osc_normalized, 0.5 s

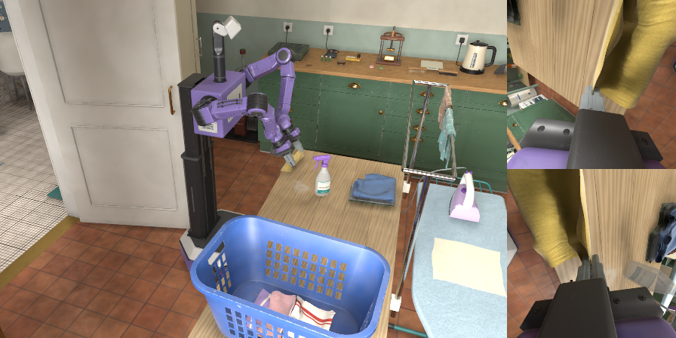R 460 -20 859, 55 3 -83, 83 5 55, 6. L 466 134 861, 55 1 -83, -83 0 -55, 2. Base. Camera 936 -1914 2032, -29 80 -53, 94 34 -1

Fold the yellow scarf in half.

[-0.123, 0.001, -0.083, 0.011, -0.358, -0.046, 0.92, -0.127, 0.000, -0.089, -0.003, -0.356, -0.003, 1.00, 0.000, 0.000, 0.000]
